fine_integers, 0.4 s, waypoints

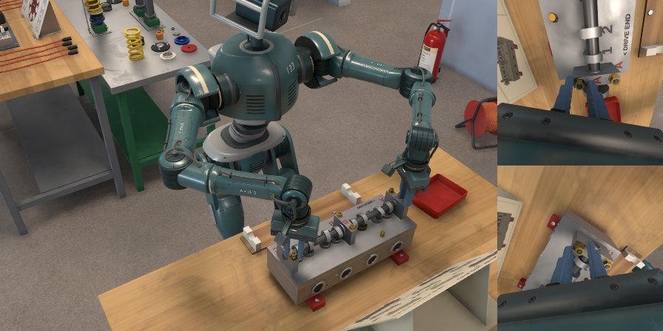R 544 -198 178, 0 0 -100, -69 -73 0, 22. L 542 178 179, 0 -1 -100, -94 35 0, 22. Base. Camera 1218 -696 1162, -67 37 -64, 50 87 -2
54448,-19814,17770,-29159,11637,3,2205,54214,17782,17865,17886,-25733,44,2204,0,0,0

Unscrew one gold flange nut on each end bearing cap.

54427,-19797,17759,-21537,22834,37,2205,54212,17802,17810,5356,-30896,102,2204,-5,-7,0
